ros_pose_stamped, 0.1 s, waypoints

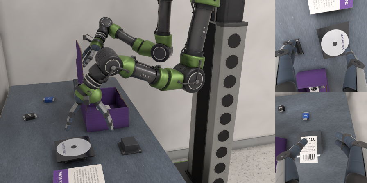R 480 -340 164, 61 0 -79, 0 -100 0, 75, tips 0 -47 146, 12 45 147, -12 45 147. L 536 320 116, 3 13 -99, 96 -27 0, 126, tips 0 75 145, 12 -74 147, -12 -74 147. Base. Camera 624 1244 594, -25 -90 -36, -96 27 0
right_pose: {position: {x: 0.4802, y: -0.3398, z: 0.1640}, orientation: {x: 0.946, y: 0.000, z: 0.324, w: 0.002}}
right_gripper: {position: 0.0750}
right_thumb: {thumb_x: 0.0000, thumb_y: -0.0466, thumb_z: 0.1457}
right_index: {index_x: 0.0115, index_y: 0.0454, index_z: 0.1468}
right_middle: {middle_x: -0.0115, middle_y: 0.0454, middle_z: 0.1468}
left_pose: {position: {x: 0.5362, y: 0.3197, z: 0.1159}, orientation: {x: -0.795, y: -0.604, z: -0.052, w: 0.040}}
left_gripper: {position: 0.1261}
left_thumb: {thumb_x: 0.0000, thumb_y: 0.0754, thumb_z: 0.1454}
left_index: {index_x: 0.0115, index_y: -0.0741, index_z: 0.1465}
left_middle: {middle_x: -0.0115, middle_y: -0.0740, middle_z: 0.1468}
base: {forward: 0.0000, left: 0.0000, turn_left: 0.000}

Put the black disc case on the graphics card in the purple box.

right_pose: {position: {x: 0.4808, y: -0.3399, z: 0.1632}, orientation: {x: 0.946, y: 0.002, z: 0.323, w: 0.003}}
right_gripper: {position: 0.0755}
right_thumb: {thumb_x: 0.0000, thumb_y: -0.0469, thumb_z: 0.1457}
right_index: {index_x: 0.0115, index_y: 0.0458, index_z: 0.1468}
right_middle: {middle_x: -0.0115, middle_y: 0.0458, middle_z: 0.1468}
left_pose: {position: {x: 0.5926, y: 0.3052, z: 0.1090}, orientation: {x: -0.721, y: -0.689, z: -0.051, w: 0.047}}
left_thumb: {thumb_x: 0.0000, thumb_y: 0.0753, thumb_z: 0.1454}
left_index: {index_x: 0.0115, index_y: -0.0741, index_z: 0.1471}
left_middle: {middle_x: -0.0115, middle_y: -0.0737, middle_z: 0.1467}
base: {forward: -0.0007, left: -0.0003, turn_left: 0.000}
